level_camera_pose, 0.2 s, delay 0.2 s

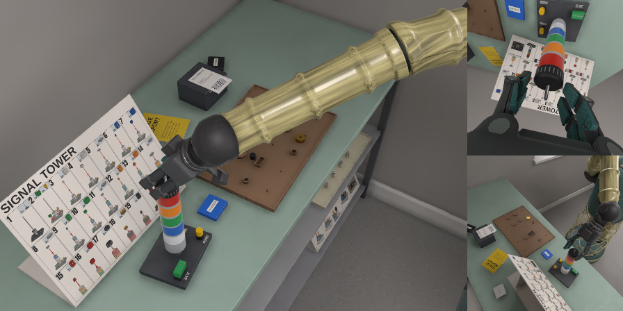R -148 829 702, -52 79 32, -54 0 -84, 61. Base. Camera 1122, 0 74 68, 100 0 0
R463707426448579532446500416061 B500500500

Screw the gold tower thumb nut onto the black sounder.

R467705423
